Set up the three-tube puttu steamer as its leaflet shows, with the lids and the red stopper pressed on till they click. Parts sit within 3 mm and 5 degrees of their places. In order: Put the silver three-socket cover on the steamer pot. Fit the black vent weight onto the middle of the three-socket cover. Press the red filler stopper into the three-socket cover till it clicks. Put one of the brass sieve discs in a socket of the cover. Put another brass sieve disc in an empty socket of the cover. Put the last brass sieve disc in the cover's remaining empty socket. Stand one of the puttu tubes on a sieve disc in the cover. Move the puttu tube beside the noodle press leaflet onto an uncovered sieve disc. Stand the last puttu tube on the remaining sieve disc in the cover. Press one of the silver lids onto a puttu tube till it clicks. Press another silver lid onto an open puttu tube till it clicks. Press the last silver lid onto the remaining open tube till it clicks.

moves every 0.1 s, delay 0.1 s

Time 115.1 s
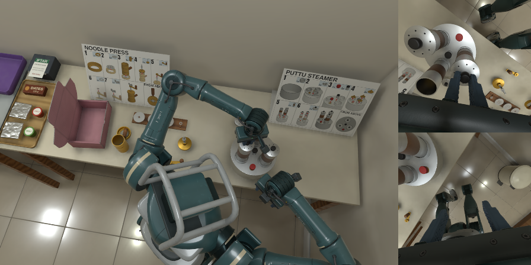C568 R558778300499600499565500424067e600729238 L545779353499600502402499481017e477722387

L501504500
L501504500
L500505500
L500505500
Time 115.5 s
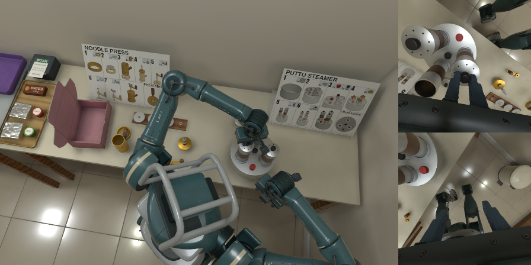C568 R558778300499600499565500424067e600729238 L545781353499600502402500481017e478723387

L500505500
L500505500
L500500500
hold
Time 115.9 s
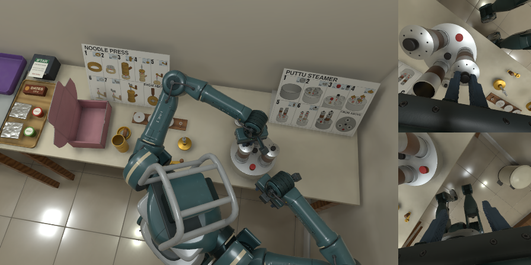C568 R557778299499600499565500424067e600729238 L545782353499600502402500481017e478724387

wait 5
L500502500
L500505500
L500507500
L500509500
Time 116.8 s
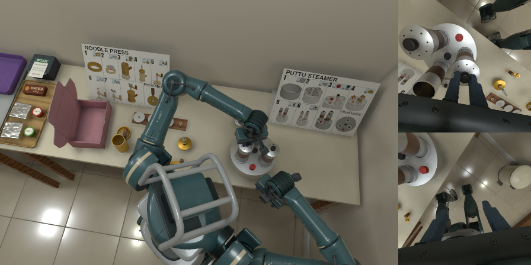C568 R557778299499600499565500424067e600729238 L545782353499600502402500481017e478724387

L500511501
L500514501
L500516501
L500517501
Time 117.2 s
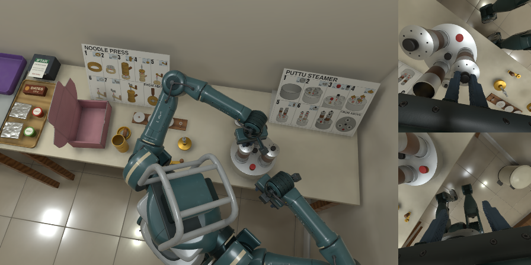C568 R557778299499600499565500424067e600729238 L545783353500600502402501481017e478724388

L501501501500500500500
L500500501500500501500
hold
hold
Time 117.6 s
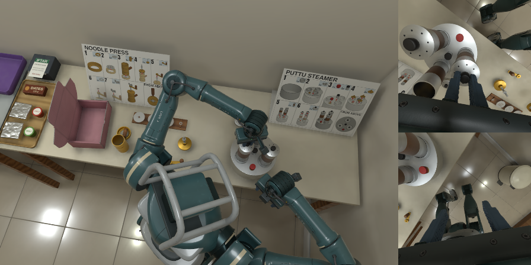C568 R558779300499600499565500424067e600730238 L545783353500600501402500481017e478724388

L500501500
hold
L500501500500500500513
L499501500500500501500
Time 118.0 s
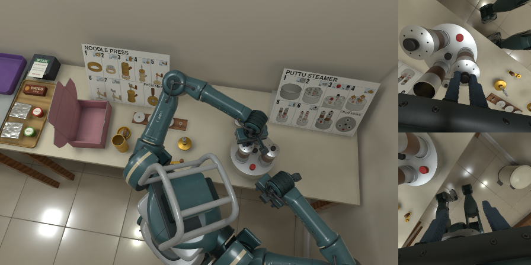C568 R558778300499600499565500424067e600729238 L545783353500600502402500481017e478724387

hold
hold
hold
L500492500
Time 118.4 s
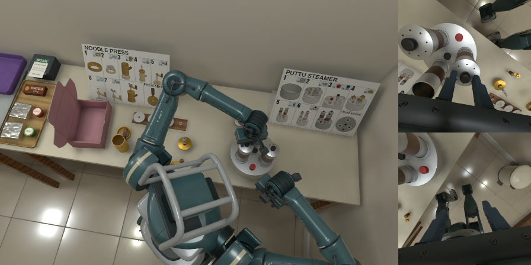C568 R558778300499600499565500424067e600729238 L545783353499600502402499481030e478724387

L500479500
L501474510500498500500
L502479526500496500506
L502496540500493500500
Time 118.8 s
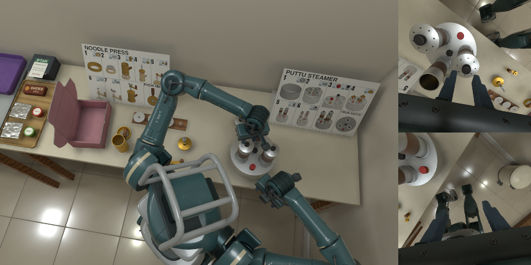C568 R558778299499600499565500424067e600729238 L545775356499600502402499479030e477722387

L502516546500491500500
L502530546500490500500
L502536543500490500500
L502539541501490500500
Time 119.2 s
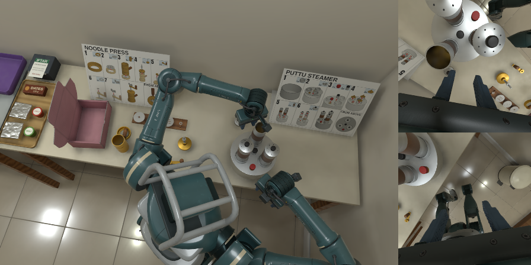C568 R558778300499600499565500424067e600729238 L546782374499600501406499466036e473726391

L502540539501489500500
L502542537500489500500
L502543536500489500500
L502545535501489500500
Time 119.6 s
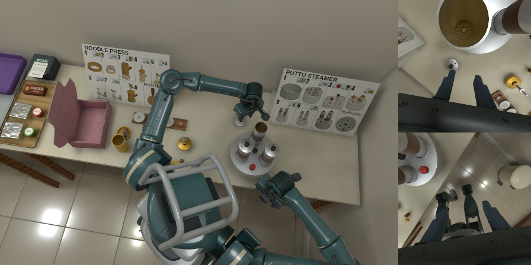C568 R558778300499600499565500424067e600729238 L547800390498600501412499452036e472735395

L502545533501489500500
L501547529500490500500
L501549526500491499500
L501545519501493499500e508520501
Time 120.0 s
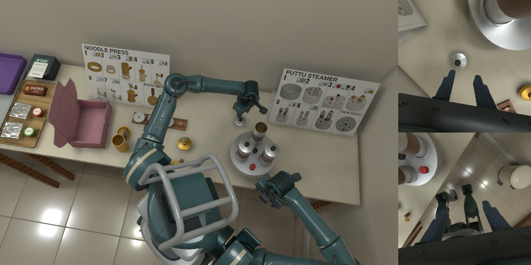C568 R558778300499600499565500424067e600729238 L547819404497600501420498440036e474746398

L501537512501495500500
L501524505500497500500
L500511502
hold
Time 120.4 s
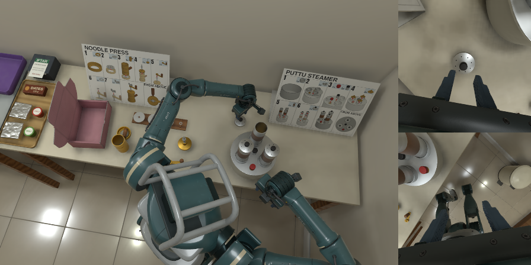C568 R558778300499600499565500424067e600730238 L548833408498600501424499435036e477754398

hold
hold
hold
L501508500
L502516500
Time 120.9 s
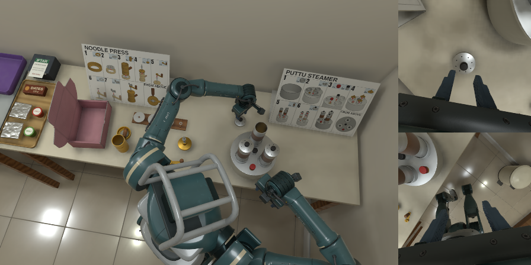C568 R558778300499600499565500424067e600730238 L548833408498600501424499435036e477754398

L502523500
L502523500
L501521499
L500516500
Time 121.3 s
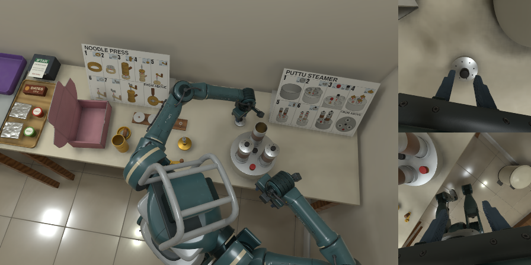C568 R558778300499600499565500424067e600730238 L548842408498600501424499435036e479759397

L500509500
hold
L500500500
hold
L500500501500500500464
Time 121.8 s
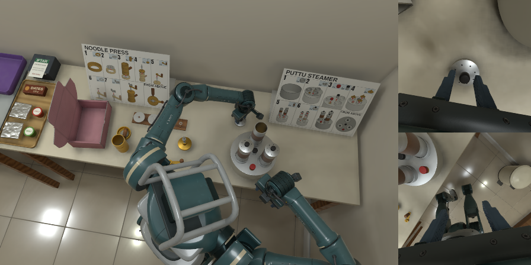C568 R558778300499600499565500424067e600730238 L548845408498600501424499435036e480761397

hold
L500500500
hold
hold
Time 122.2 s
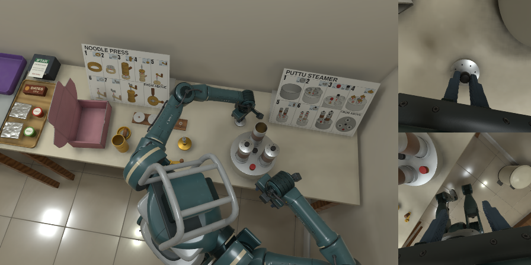C568 R558778300499600499565500424067e600730238 L548845408498600501424499435019e480761397

hold
L500498500
L500488499
L502475497
L506461494500501500500
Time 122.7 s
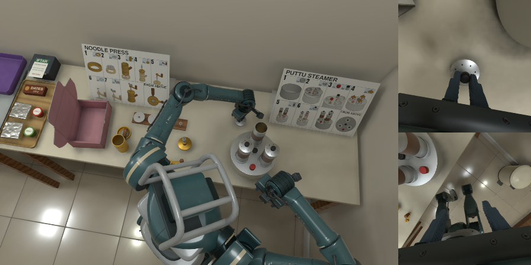C568 R558778300499600499565500424067e600730238 L548842408498600501424499435018e480760397

L511452492500502500500
L515448490500503500500
L516449490500503500500
L517449490500503500500
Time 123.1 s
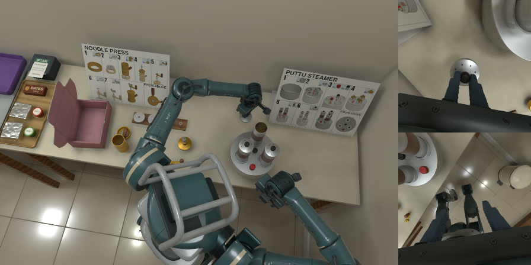C568 R558778300499600499565500424067e600730238 L553822404498600501422499437018e480751396

L517449489500503500500
L516449487500503500500
L515449485500503500500
L513450481500503500500
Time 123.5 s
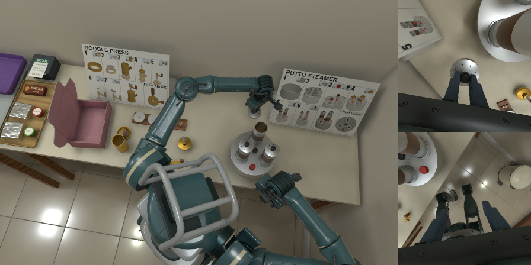C568 R558778300499600499565500424067e600730238 L560801400498600502420499440018e485742392

L510452478500503500500
L507453473500504499500
L504455470
L501458465500503500500
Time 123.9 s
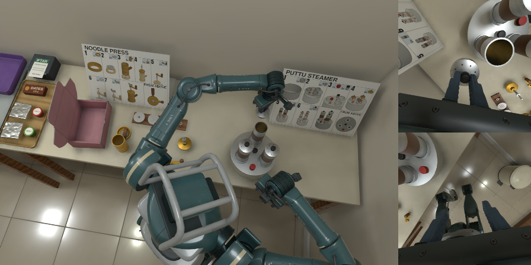C568 R558778300499600499565500424067e600730238 L564781390499600502417500444018e489733386

L499464463500503500500e501477486
L498479460500503500500
L498496461499502501500
L499514473499502501500
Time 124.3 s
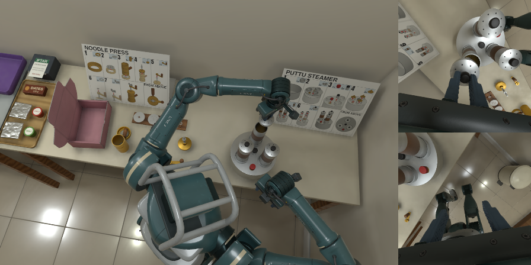C568 R557778299499600499565500424067e600729238 L563769374499600502415501447018e489724380

L501523488
L500519498
hold
hold
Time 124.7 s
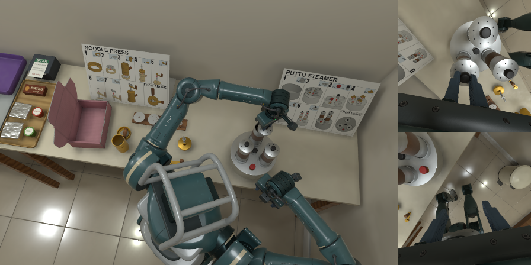C568 R558778300499600499565500424067e600730238 L563776369499600502414500448018e490725381

hold
L500501501
L499502503
L498503504
L498504504
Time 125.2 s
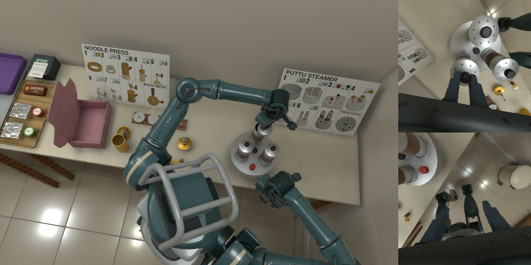C568 R558778300499600499565500424067e600729238 L563776369499600502414500448018e489726382

L498504504
L498504504
L498503504
L498503504
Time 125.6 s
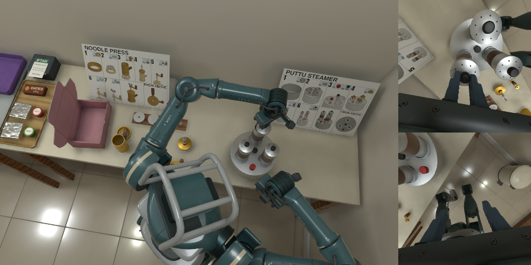C568 R558778300499600499565500424067e600729238 L563777371499600502414500448018e488726383

L497504504
L497504504
L498504503
L499504501
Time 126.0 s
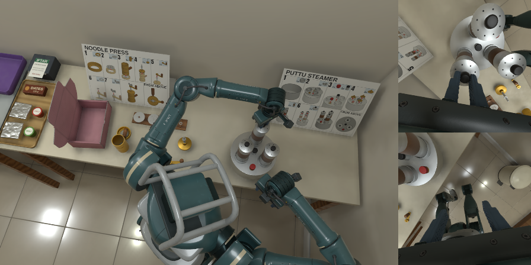C568 R558778300499600499565500424067e600729238 L561779372499600502414500448018e487727384

L500505500
L500505500
L500505500
L500505500
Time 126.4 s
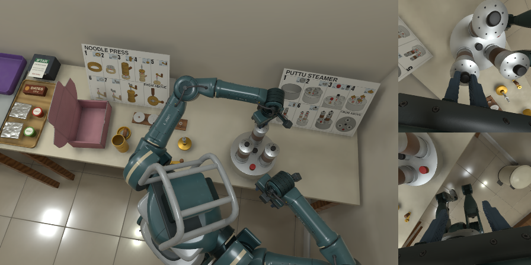C568 R558778300499600499565500424067e600729238 L561781373499600502414500448018e487728385

L501505500
L501504500
L500500500
hold
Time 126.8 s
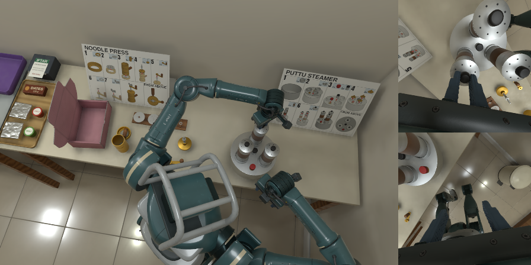C568 R557778299499600499565500424067e600729238 L561783373499600502414500448018e487729385

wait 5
L500502500
L500504500
L500506500
L500509500
L500511500
L500513500500500500500
L500516501
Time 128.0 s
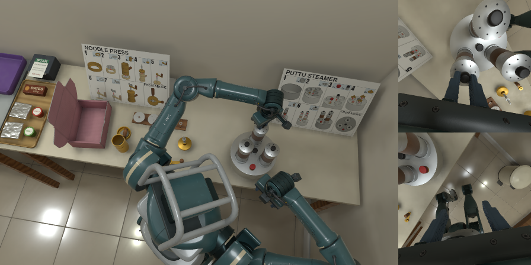C568 R557778299499600499565500424067e600729238 L561783373499600502414500448018e487729385

L500517501
L500519501
L500522501
L500523501
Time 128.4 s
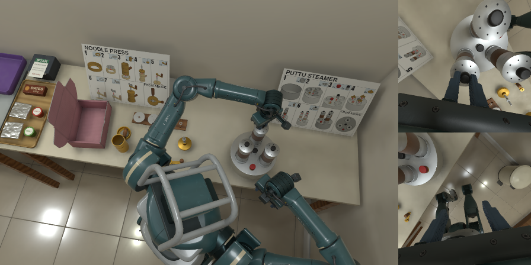C568 R557778299499600499565500424067e600729238 L561783373501600502414502448018e486729386

L500522501
L501501501500500500500
R502501502 L501501501500500501500
hold
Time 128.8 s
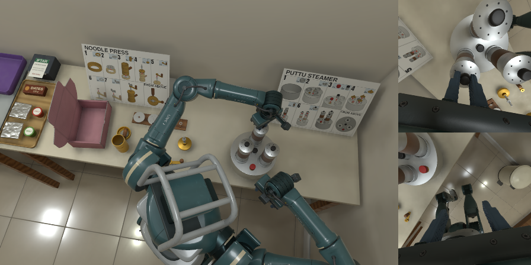C568 R557778299499600499565500424067e600730238 L561784373500600502414501448018e487729386

hold
hold
hold
L499502500500500501512
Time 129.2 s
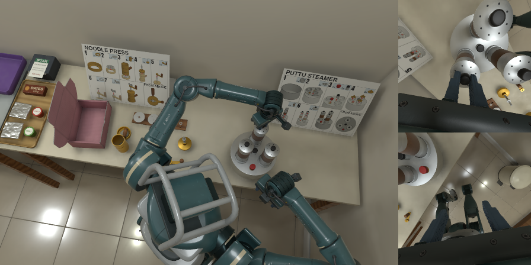C568 R557778300499600499565500424067e600730238 L561784373500600502414501448018e487729385

hold
hold
hold
L500499500
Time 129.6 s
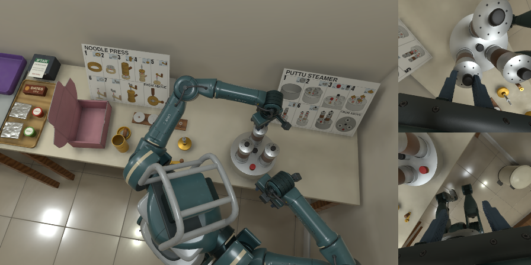C568 R558778300499600499565500424067e600730238 L561784373499600502414500448030e487729385

L500490500
L498478500
L489468499
L478465498
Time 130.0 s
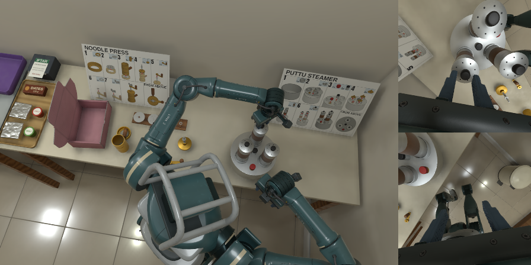C568 R558779300499600499565500424067e600730238 L561778373499600502414500448030e486727385

L467468499
L461474498500500500530
L457481497
L458488497
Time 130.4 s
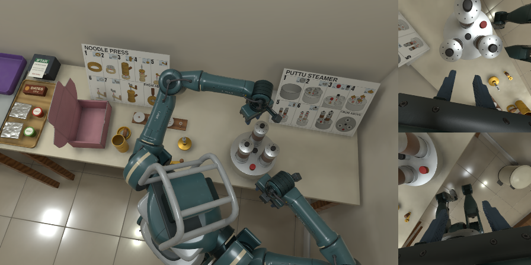C568 R558778300499600499565500424067e600730238 L547766372500600502414501448039e475721387

L466499498
L478507499
L490508500
hold
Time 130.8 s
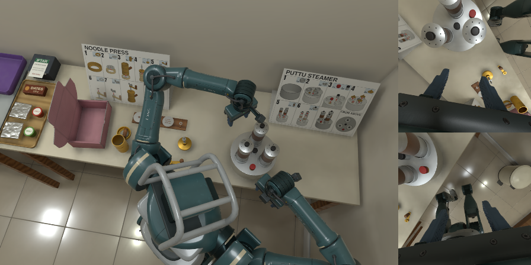C568 R558778300499600499565500424067e600730238 L534766372500600502414501448060e462720391

hold
hold
L500500500
hold
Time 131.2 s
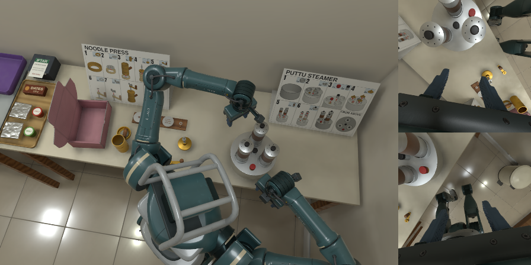C568 R558778300499600499565500424067e600730238 L534766372499600502415501448060e462721391

hold
hold
hold
hold
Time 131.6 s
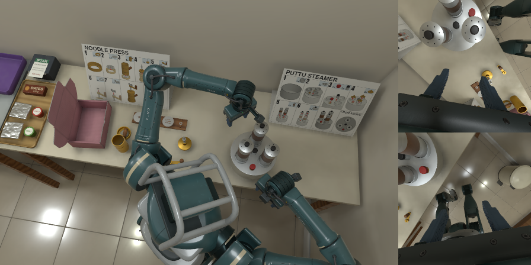C568 R558778300499600499565500424067e600730238 L534766372499600502414500448060e462721391

done
